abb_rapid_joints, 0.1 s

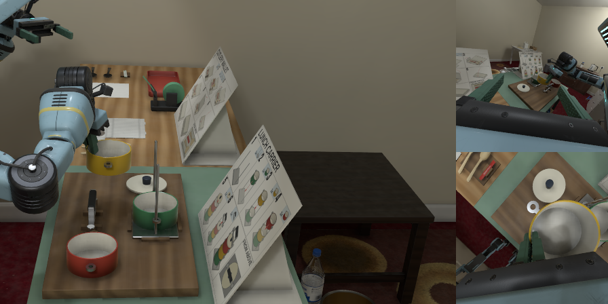R joints 108 21 -62 109 -103 99 24, 483 -17 172, 17 27 -95, 84 -54 0, 4. L joints 4 54 72 130 -49 64 -25, 344 383 351, 66 -75 -7, -75 -67 5, 110. Torso joints 362. Base. Camera 588 -1605 883, 14 90 -41, 99 -12 8
T_ROB_R: MoveAbsJ [107.5,20.8,-61.6,108.6,-102.6,99.3,23.9], vmax, fine, tool0;
T_ROB_R: g_MoveTo 3.9;
T_ROB_L: MoveAbsJ [4.5,53.6,71.7,130.4,-48.8,64.1,-24.9], vmax, fine, tool0;
T_ROB_L: g_MoveTo 110.0;
Set_torso [361.9];
Set_base [0.0,0.0,0.0];

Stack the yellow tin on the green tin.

T_ROB_R: MoveAbsJ [112.0,26.6,-61.0,106.3,-96.8,98.9,18.5], vmax, fine, tool0;
T_ROB_R: g_MoveTo 0.0;
